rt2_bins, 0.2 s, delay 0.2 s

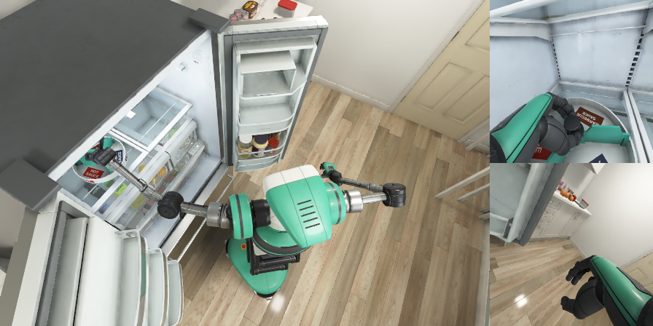R 350 -403 137, 18 -3 -98, 97 -17 18, 29, tips 15 25 124, 23 69 125, 7 69 126, -10 40 66, -22 39 60. L 395 830 563, 53 7 -85, -4 -99 -10, 23, tips 15 -28 124, 23 -67 124, 6 -64 124, -10 -43 56, -22 -42 51. Base. Camera -319 283 1615, 47 -11 -87, -16 -99 4

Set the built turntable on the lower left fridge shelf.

0 128 128 128 128 128 128 177 128 128 128 128 128 128 128 128 128 128 128 128 128 128 128 128 128 123 128 128 128 234 128 128 128 128 128 128 128 128 128 128 128 128 128 128 128 128 128 128
